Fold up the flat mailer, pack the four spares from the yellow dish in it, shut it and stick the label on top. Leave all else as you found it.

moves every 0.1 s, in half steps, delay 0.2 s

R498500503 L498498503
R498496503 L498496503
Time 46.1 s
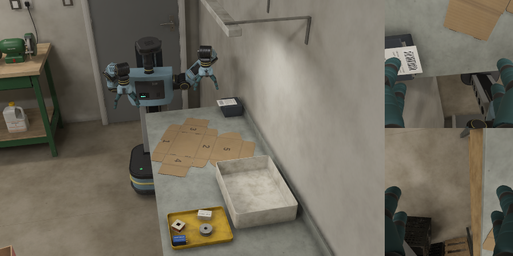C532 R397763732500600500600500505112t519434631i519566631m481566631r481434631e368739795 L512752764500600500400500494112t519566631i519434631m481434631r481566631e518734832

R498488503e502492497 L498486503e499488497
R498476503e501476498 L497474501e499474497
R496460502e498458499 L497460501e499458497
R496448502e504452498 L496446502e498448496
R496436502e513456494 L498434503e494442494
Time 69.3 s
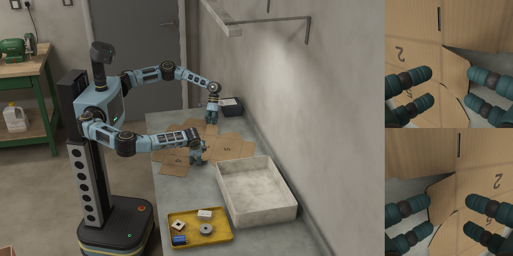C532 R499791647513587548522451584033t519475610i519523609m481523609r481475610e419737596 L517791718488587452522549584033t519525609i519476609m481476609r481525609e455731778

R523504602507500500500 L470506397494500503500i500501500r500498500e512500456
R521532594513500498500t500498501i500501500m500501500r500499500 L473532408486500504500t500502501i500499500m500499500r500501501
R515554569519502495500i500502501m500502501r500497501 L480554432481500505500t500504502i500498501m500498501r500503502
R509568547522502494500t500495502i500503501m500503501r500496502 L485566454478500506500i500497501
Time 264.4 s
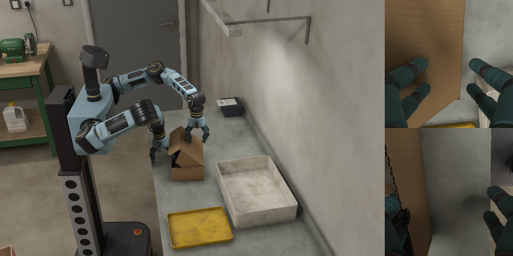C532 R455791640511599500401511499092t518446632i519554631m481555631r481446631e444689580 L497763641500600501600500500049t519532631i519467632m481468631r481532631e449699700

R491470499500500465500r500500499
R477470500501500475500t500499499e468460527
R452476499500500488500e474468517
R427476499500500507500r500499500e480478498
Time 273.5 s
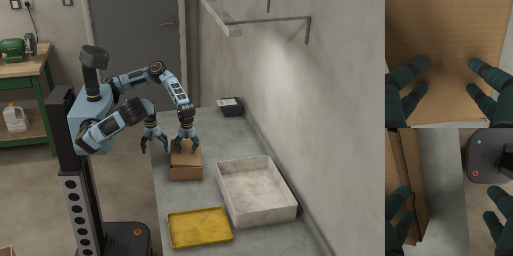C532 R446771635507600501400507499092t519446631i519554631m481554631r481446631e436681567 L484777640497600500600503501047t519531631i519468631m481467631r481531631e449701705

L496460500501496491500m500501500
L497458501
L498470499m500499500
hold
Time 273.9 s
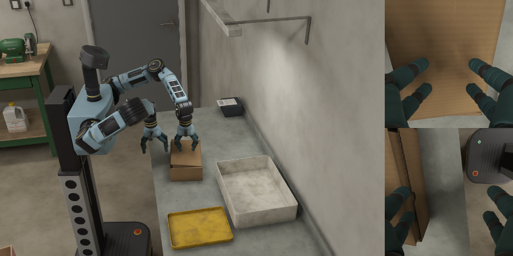C532 R445771635507600501400507499092t519446631i519554631m481554631r481446631e436680567 L484772640502600500600498503047t519531631i519468631m481469631r481531631e448697706

hold
hold
hold
R507484488503508502500t500504500i500496500m500496500r500504500 L491490516497490501500t500497500i500504500m500503500r500497500
R516472477507518504500t500512500i500488500m500487500r500512500 L486480531492478502500t500488500i500512500m500512500r500488500
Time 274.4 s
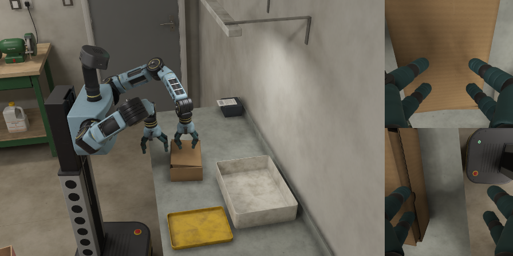C532 R446771635507600501400507499092t519446631i519554631m481554631r481446631e437681567 L484770640502600500600498503047t519531631i519468631m481469631r481531631e447697706

R525470466515532506500t500512500i500488500r500512500 L484480544485464505500t500488500i500512500r500488500
R529480463520544509500t500512500i500488500m500488500r500512500 L483486545480454507500t500488500i500513500m500512500r500488500
R531490460523552511500t500512500i500488500m500488500r500512500 L480494549478448510500t500497499i500505499m500504499r500495499
R535496456525554512500t500512500i500488500m500488500r500512500 L478496552476444509500t500487495i500520492m500519493r500480492
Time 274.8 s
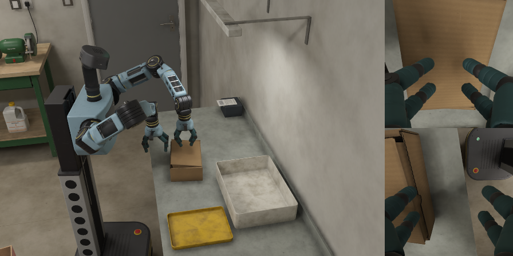C532 R449768631505600505401504510071t519457631i519544631m481544631r481456631e434682558 L482768645501600495599500516026t519520631i519478631m481478631r481521631e445695715

R537498452525554512500t500512500i500488500m500488500r500512500 L476498556475444511500t500497500i500504500m500504500r500496500
R538500451525554512500t500512500i500488500m500488500r500512500 L477500558476444509500
R537500450523556511500t500512500i500488500m500488500r500512500 L475500557478444510500t500495499i500509497m500508498r500492498
R537500450523556511500t500512500i500488500m500488500r500512500 L476500556478444510500t500501501i500499501m500498501r500502501
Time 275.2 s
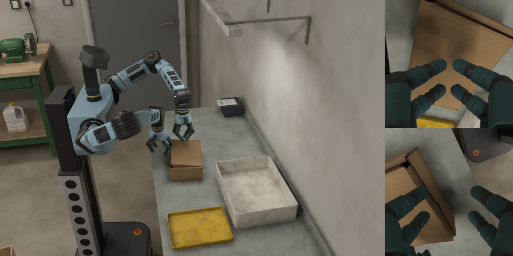C532 R455767624501598519409493540043t519472631i519531631m481530631r481469631e429687544 L479767653499598480588510546006t519512629i519490629m481489629r481510629e440695730

R537500450523556511500t500506500i500488500m500489500r500512500e465552433 L476500556478444510500i500496501e447510578
R538500451525554512500t500505500i500494500m500495500r500506500e464564435 L476500556476444509500m500494503e441512577
R538500451525554512500t500502499i500498499r500502499e464568439 L476500556476444509500e436516574
R538502451525556512500t500507498i500493497m500493497r500507497e461560449 L476502556476446509500m500499501r500502501
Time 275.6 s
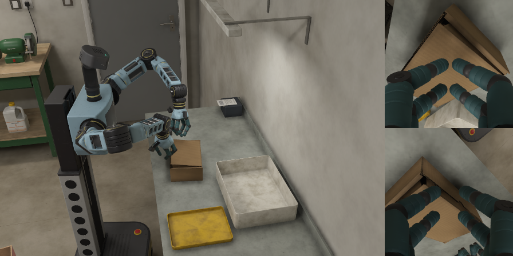C532 R460767617502595531425481563018t519484631i519518631m481518631r481481631e424692535 L476767662502595469571520568006t519512630i519490630m481489630r481510630e433697741

R535506453523556511500t500501500i500499500m500499500r500501500e460560453 L478506552475446511500e434542568
R531512456523554511500t500503499i500493498m500494498r500507498e459556459 L480514549475446511500e435556566
R528526456528546512500t500497501i500501501m500501501r500499501 L483528548472454509500e434574561
R527542458533538510500t500498501 L486542547468464507500e426580559
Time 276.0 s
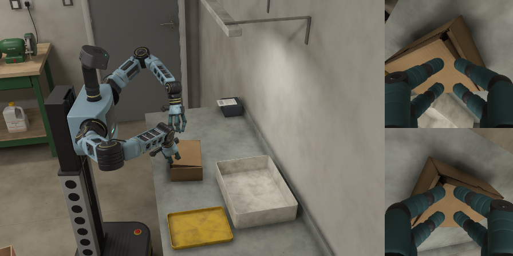C532 R468767608508589545453463581009t519488630i519513630m481513630r481487630e415706524 L472768672511589456541536584011t519514631i519486631m481486631r481514631e419703756

R522562462540524507500 L491562543461476503500
R515576467543514502500 L496576535458486501500
R509588473544508500500 L502588529456492500500
R508592479542508499500 L504592521460494497500
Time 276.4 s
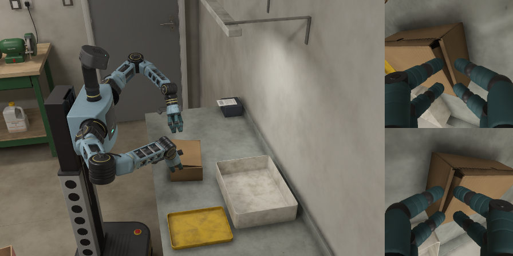C532 R472773602513581557472447580010t519486631i519513631m481514631r481487631e410713520 L471773678517581445523551583012t519514631i519486631m481486631r481514631e410713764

R505592499531506499500 L505590503469494498500
R503584515519504500500 L505582484480496498500
R499556521508502498500 L501556479
hold
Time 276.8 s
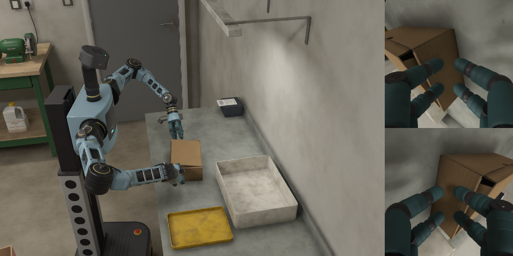C532 R474788599515565575476429566011t519486631i519514631m481514631r481486631e408722518 L471788681520566427520570569012t519514631i519486631m481486631r481514631e405722766

hold
R495500501
R497498501500500500500
hold
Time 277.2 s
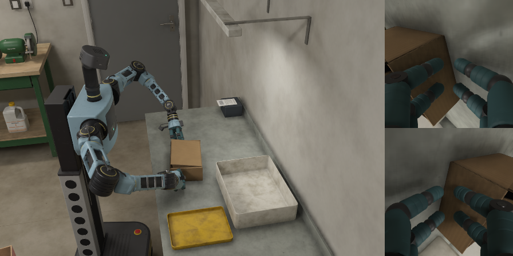C532 R474795602517562577476427564011t519486631i519514631m481514631r481486631e411725519 L472795679521563425520572566012t519514631i519486631m481486631r481514631e409725764

L500500500
hold
R499500506 L497500494500498500500
R499498518500498500500 L495498481
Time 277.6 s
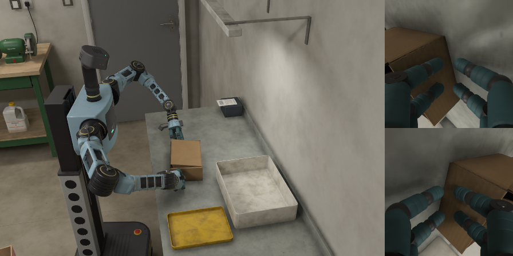C532 R474795602516562577476427564011t519486631i519514631m481514631r481486631e411725519 L472795679521563425520572566012t519514631i519486631m481486631r481514631e409725764

R499500525 L495498474
R498498527 L497498473500498500500
R498500520 L498500480
R497498512
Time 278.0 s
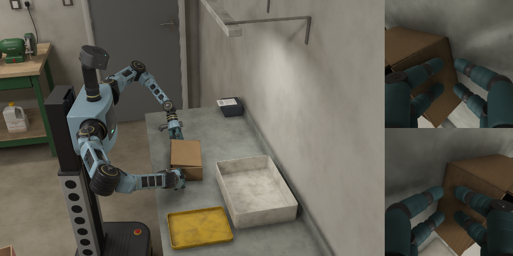C532 R474795604516562577475427564011t519486631i519514631m481514631r481486631e413724520 L471795676521563425520572566012t519514631i519486631m481486631r481514631e411724764

R499494509500500504500 L500494493500500504500m500497501
R503486506499500513500i500505502m500505502 L503486495499500513500i500496502
R508478507498500522500i500506503m500507503 L508476495498500522500i500495503m500494502
R509470505500500528500i500508503 L509470496498500527500i500493503
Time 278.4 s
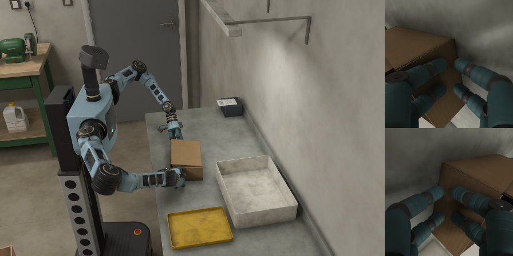C532 R474794606515562577476427564007t519486631i519509629m481509629r481486631e414724521 L471795674521563425518572566008t519514631i519490629m481490630r481514631e412724763

R506474506499500525500m500509504 L509474496499502525500i500492504m500492503
R502482504500500516500i500510503m500510504 L505482496i500491504m500491503
Ri500510504m500511504 Li500490504m500490503
R497496505i500511504m500512504 Li500489503m500489503
